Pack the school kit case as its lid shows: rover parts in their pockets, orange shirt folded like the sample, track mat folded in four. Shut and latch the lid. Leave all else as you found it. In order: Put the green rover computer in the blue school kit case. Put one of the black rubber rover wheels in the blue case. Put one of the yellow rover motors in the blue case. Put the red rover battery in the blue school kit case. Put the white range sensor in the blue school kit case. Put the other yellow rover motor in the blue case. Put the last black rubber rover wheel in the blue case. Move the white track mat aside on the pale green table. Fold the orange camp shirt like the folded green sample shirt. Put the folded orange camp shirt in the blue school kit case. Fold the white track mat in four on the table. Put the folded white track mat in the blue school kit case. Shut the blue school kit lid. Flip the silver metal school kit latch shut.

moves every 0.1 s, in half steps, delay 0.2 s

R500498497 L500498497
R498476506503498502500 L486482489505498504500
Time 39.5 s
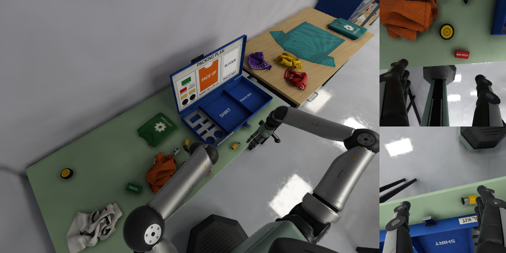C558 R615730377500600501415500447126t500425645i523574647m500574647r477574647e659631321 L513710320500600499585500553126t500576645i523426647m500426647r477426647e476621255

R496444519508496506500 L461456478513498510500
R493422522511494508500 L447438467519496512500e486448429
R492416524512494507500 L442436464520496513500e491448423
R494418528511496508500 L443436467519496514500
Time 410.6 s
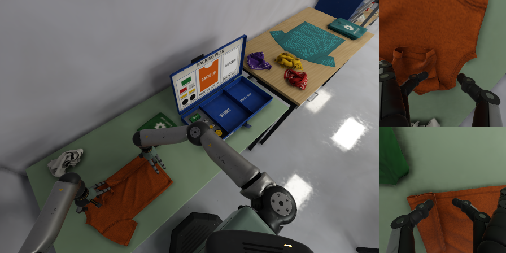C558 R448748351500600500565500424042t500470645i523603629m500529647r477602630e516645337 L377744287489599491448486416061t500540645i523401633m500461646r477398629e402640228

R508464496 L477466507504504495500
R508466496 L477466507502502497500
R506466495 L480470507502502497500
R505480496 L488480503i500496496e508490513
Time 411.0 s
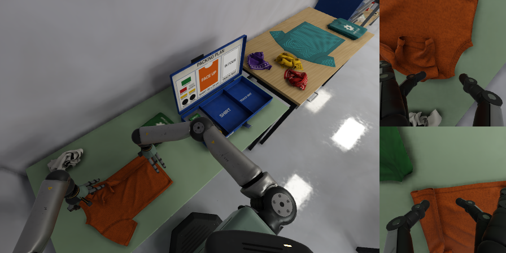C558 R449741350500600500565500424052t500464645i523603629m500534647r477602630e518640338 L372737289492599493445490417065t500542645i523401633m500460646r477398629e403637229

R504492498
hold
Li500496496
hold
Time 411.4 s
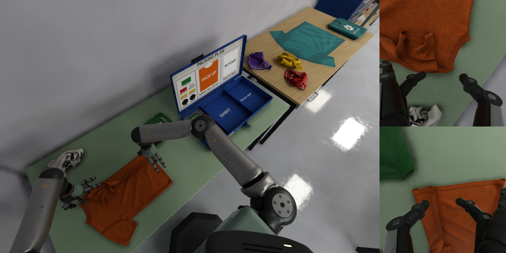C558 R449738349500600500565500424052t500464645i523603629m500534647r477602630e518639339 L370734289493600494445491417065t500542645i523402633m500459646r477398629e403636230

hold
R503498500 L506498499
R502498501 L506500499i500496496
hold
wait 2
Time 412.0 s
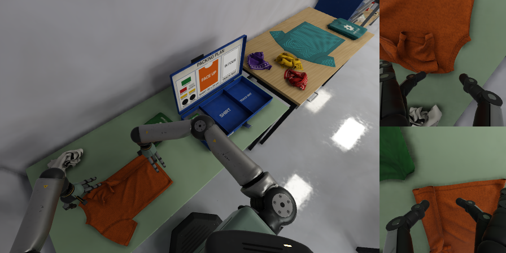C558 R449738350500600500565500424052t500464645i523603629m500534647r477602630e518639338 L370735289493600494445491417065t500542645i523402633m500459646r477398629e403636230

Li500496496 B499496500
B497484501
B496470502
B495464503
Li500496496 B495469502
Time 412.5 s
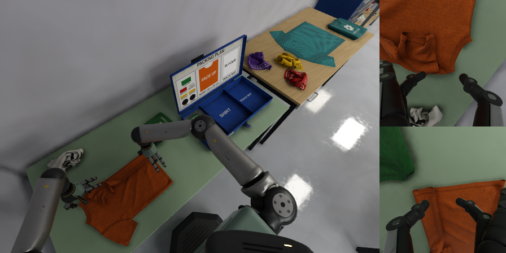C558 R451738351500600500565500424052t500464645i523603629m500534647r477602630e524639342 L373735291493600494445491417065t500542645i523402634m500459646r477398629e409636233

B497482501
L491504488501500498500
hold
hold
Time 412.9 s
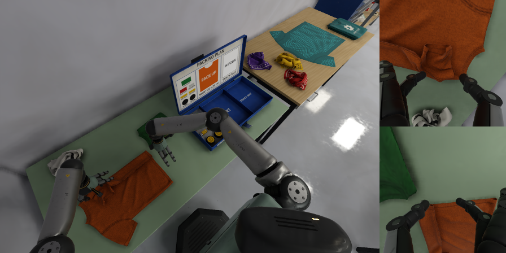C558 R463738358499600499566500424052t500464645i523603629m500534647r477602630e531639346 L385734298492599493445490417065t500542645i523403634m500459646r477398629e417636237

Li500496497
hold
hold
Li500496496
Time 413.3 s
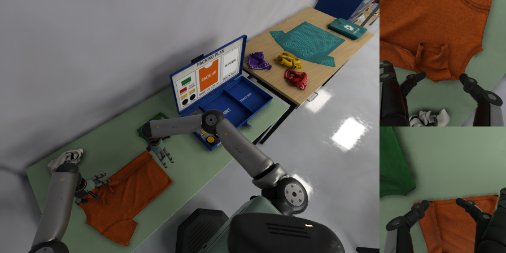C558 R460738356500600500566500425052t500464645i523603629m500534647r477602630e530639346 L382735295493600494445491417065t500542645i523402633m500459646r477398629e416636236

hold
Li500496497
Rt500501500m500499500 Lt500499500i500497497m500501500
R508500489t500504500m500496500 L517496488502492501500t500496500m500504500
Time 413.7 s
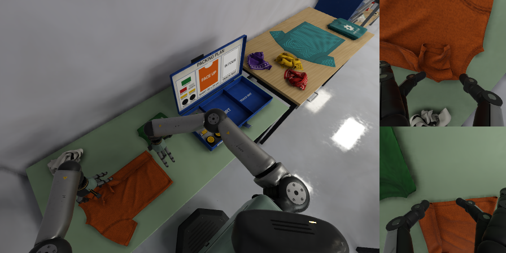C558 R461738357500600500566500425052t500464645i523603629m500534647r477602630e530639346 L383735296493600494445491417065t500542645i523401632m500459646r477398629e416636236

R515500476t500503500i500499501m500495499 L536496469505478504500t500492500m500508500
R518502466498500499500t500500501i500500501m500499500 L543496457506472505500t500490500m500506500
R518502463t500502500m500499500 L543496453506470502500t500496500i500500501m500506500
R517504465498500499500t500505499i500499501m500492499r500500499 L543498457506470502500t500500501i500499500m500500501
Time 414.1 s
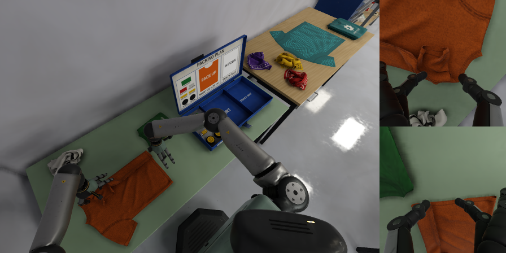C558 R463739354500600499566500425046t500467645i523602629m500530646r477602630e532639347 L387735292492600495454492411056t500538645i523398629m500464646r477398629e413635226

R516504469498500499500t500501500i500499500m500499500 L543498460505472504500t500498500m500502500
R517504468497500498500t500501500i500501499r500502498 L544498458505472504500t500497499m500504499
R518502466i500502498r500502498 L544498458506470502500t500490498i500503503m500514497r500502502e495500454
R518502466 L544498455506470502500t500498500i500500499m500501500r500500499
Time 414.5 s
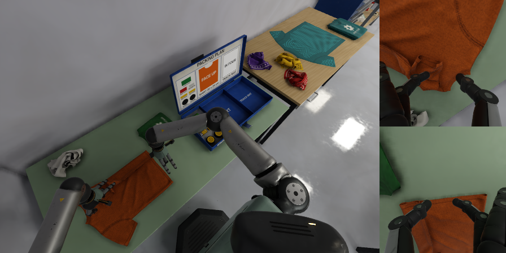C558 R466740346501600498566498425041t500469645i523600631m500527646r477599633e533639349 L396734282490600498475495403050t500534645i523398629m500467647r477398629e410636213

R517502468498500499500i500503497 L543498457506472502500i500500499m500498501
R517504468 L543498457506470502500t500502501
R517504468498500499500r500503498 L543500457505470504500r500498498
R517504468498500499500i500504497 L541504459506470502500i500500501r500498498
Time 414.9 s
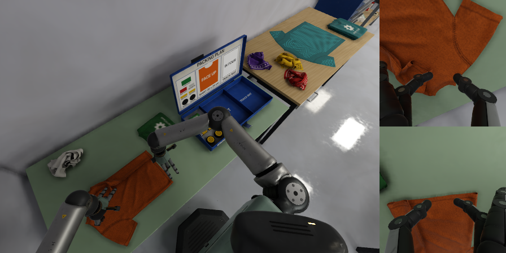C558 R469741338502600497566496425043t500469645i523600631m500529647r477598633e535640350 L405734273489599501498500400042t500531645i523399630m500471646r477401632e410637202

R518504466r500504496 L540508460506470499500i500499500
R518504466498500499500i500502498r500503497 L536510459507470498500
R515504466497500498500 L536512459507470498500r500498498
R515504466 L536514459506470499500e504508468
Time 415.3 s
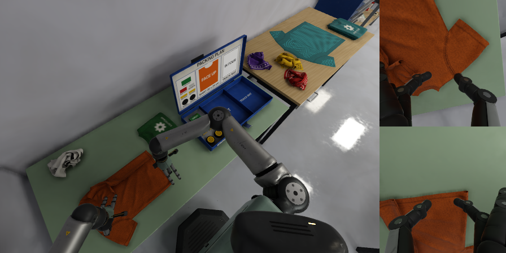C558 R472742331503600496566495425043t500469645i523603629m500529647r477601631e535641350 L414736263488599502521505402043t500532645i523397629m500470646r477402633e410640193

R518504466498500499500e494500495 L535512461507468500500e505506466
R520504467498500499500e495500496 L535510461508468499500
R517502468498500499500 L536512459507470498500i500498498
R515504466498500499500 L536514459506470499500
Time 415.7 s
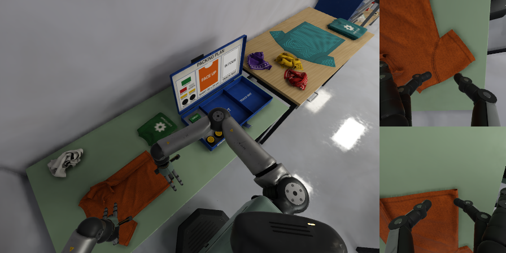C558 R475743324504600495565493425043t500469645i523603629m500529647r477602629e535641350 L421739255487599505545510411044t500532645i523399631m500470646r477404635e411642184

R514502468498500499500 L535512461507470500500
R513502477 L526508472506478499500
Lr500496497
hold
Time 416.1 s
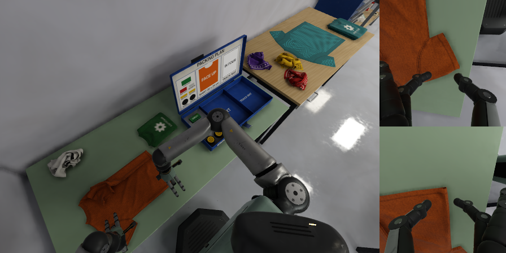C558 R478744317505600494565492425043t500469645i523603629m500529647r477602629e534643350 L428742246487599507563514424044t500532645i523399631m500470646r477404635e413646176

hold
Lr500496496
Lr500496497
R504500498t500502500m500498500 L504500498t500497500i500498498m500502500
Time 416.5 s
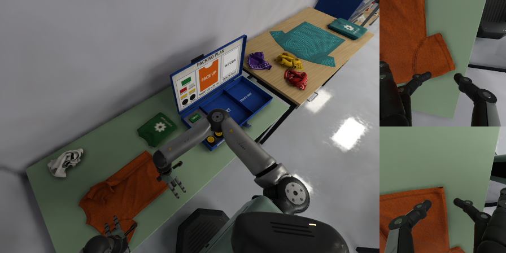C558 R478745316506600494565491425043t500469645i523603629m500529647r477602629e534643350 L428742245487599507565514425044t500532645i523399631m500470646r477401633e413646176

R505508496t500505500m500495500 L507512498498500499500t500495500m500505500
R507516498 L508524499t500495500
R506518499i500499501m500496499 L510528500500500497500t500497499i500498498m500504499
R504516498t500500501i500499500m500499500 L510528500500500497500t500499500m500500501
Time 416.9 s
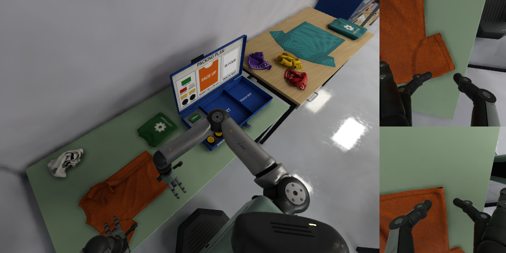C558 R478746315506600493565491425038t500471645i523603629m500526647r477602629e534644350 L429744245488599506565513425038t500529645i523399631m500473646r477398630e413647178

R505516496t500502500m500497500 L511528498500500497500t500497499m500503499
R505516496t500501500i500501499m500501501 L510526497498502499500t500493498i500500499m500511497r500504503
R504516498i500501500m500501500 L506520499498502499500t500500501i500496497m500500501r500500499
R503514500m500501500 L504516501t500502501i500497498m500497501r500499499
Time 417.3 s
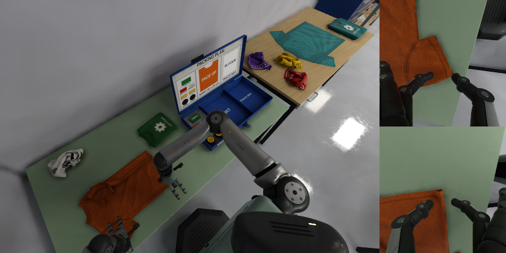C558 R479750315506600494565491425033t500473645i523601630m500523646r477602629e534647350 L431751245490599506565511425032t500526644i523400632m500476646r477398629e412649179

R503512500 L502512501t500503501i500497498
R503512500 L503512500i500498498
R503514500 L503514500e497502508
R503512500 L503512500i500498498e497500508
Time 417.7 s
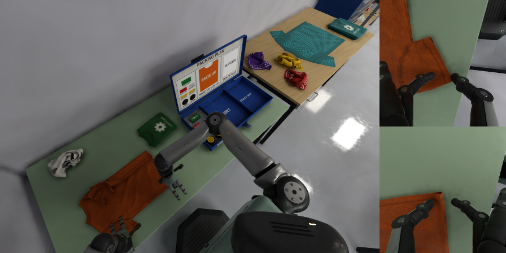C558 R479754315506600494565491425034t500473645i523603629m500524647r477602629e533649349 L431755245490599505565510424032t500526645i523399630m500476646r477398629e412650181

R503506500 Li500497497e498500503
L503500500
hold
hold
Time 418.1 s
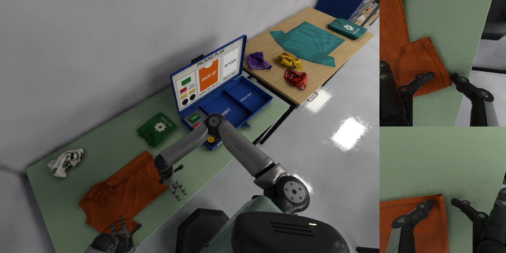C558 R479756315506600494565491425033t500474645i523602630m500524647r477602629e533650349 L431757245490599505565510424032t500526645i523400631m500476646r477398629e412650181

hold
R503500500
R503502500
L503502500
hold
L502500501
R503502500 Lt500502501
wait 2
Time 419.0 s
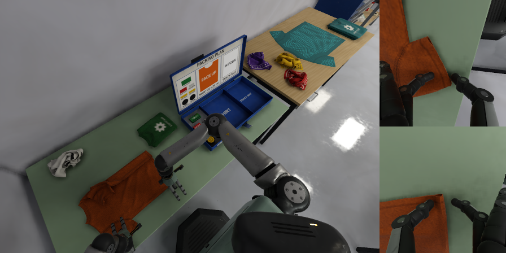C558 R479756315505600494565492425033t500474645i523602630m500524647r477602629e533650349 L431757245491599505565510424032t500526645i523400631m500476646r477398629e412650182

L503502500
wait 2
R503502500t500502500m500498500 Lt500498500i500498498m500502500
R502502501t500505500m500495500 L500502500t500495500m500504500
R500502503 L499500502m500504500
R500502503t500504500m500495500 L496500505t500495500i500497497m500504500
R500502503t500504500m500495500 Lt500495500m500504500
R500500503t500504500m500495500 L500500503t500496500m500504500
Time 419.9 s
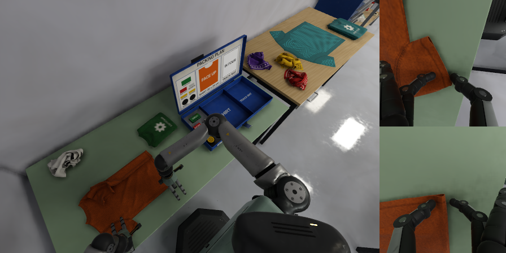C558 R479756316505600494565492425024t500478645i523602630m500520647r477602629e533650349 L430757245491599505565510424024t500522645i523401632m500480646r477398629e412650182

Rt500504500m500495500 L499498504t500496500m500504500
R500500503t500504500m500495500 L499498504t500496500m500504500
Rt500504501m500495500 L500498503t500496500m500504500
R500500503t500504501m500495500 L500498503t500496500m500504500
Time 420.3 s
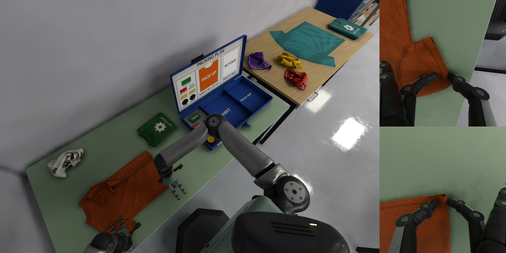C558 R478756316505600494565492425014t500483644i523602630m500514647r477602629e533650349 L430757246490599505565510424015t500517645i523401632m500484646r477398629e411650182

R500500503t500504501m500495500 L500498503t500496500m500504500
R500502503t500505500m500495500 L500500503t500496500m500505500
R499502502t500505500m500495500 L499500502t500496500m500505500
Rt500505500m500494500 L498500503t500496500m500505500
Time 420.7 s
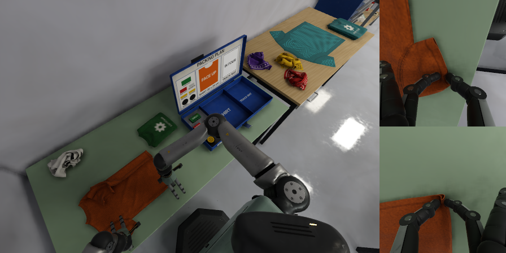C558 R478756317505600494565492425005t500486645i523602630m500509647r477602629e533650349 L429757247490599505565510424008t500514645i523401632m500488646r477398629e411650183

R502502501t500505500m500494500 Lt500496500m500505500
R502502501t500501500m500493499 L502500501t500495500m500505500
Rt500507497m500489495r500499501 Lt500495500m500506500
Rt500513494i500497503m500479489r500495504 L502502501t500494500m500507499
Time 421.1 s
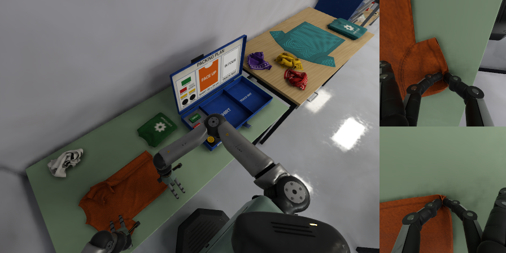C558 R477756317505600494565492425000t500490646i523602630m500507649r477602629e533650349 L429757247490599505565510424000t500510645i523401632m500492648r477398629e411650183

R502500501t500519491i500493506m500472483r500494505 Lt500495498m500509496
Ri500492506r500494505 L502502501t500488494i500499499m500519490r500504504
R502502501i500493506r500494505 Lt500482491i500503502m500528485r500506505
R503502500i500494505r500493505 Lt500481491i500505504m500529484r500506505
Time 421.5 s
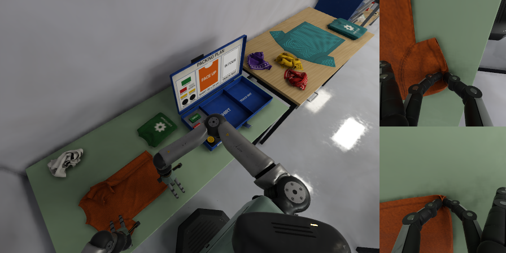C558 R477756318506600494565492425000t500490645i523596635m500507648r477597634e532650349 L429757247490599505565510424000t500510646i523401633m500493648r477398630e411650183

Ri500493504r500493505 L503500500i500505504r500506505
Ri500496503r500493504 Li500503502r500506505
Rr500493504 Li500502502r500507505
Rr500493504 Li500502501
